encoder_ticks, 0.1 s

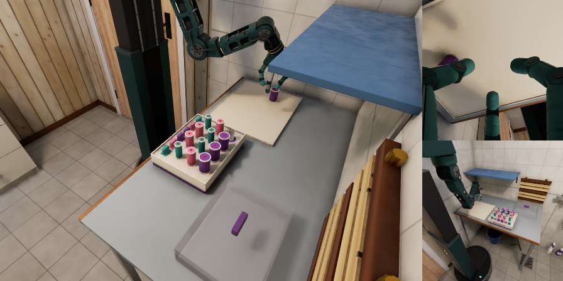R joints -19 15 105 15 -83 158, 478 164 974, 0 -1 -100, -72 -69 1, 53, tips 0 -35 152, 30 17 153, -30 17 152. Torso joints 794. Base. Camera 776 -705 1468, -41 60 -68, 81 59 4
1833,2216,3240,2222,1104,3845,53,0,-35,152,30,17,153,-30,17,152,794,0,0,2048

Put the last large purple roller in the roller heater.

1755,2252,3165,2224,1146,3846,52,0,-34,152,30,17,153,-30,17,152,794,0,0,2048
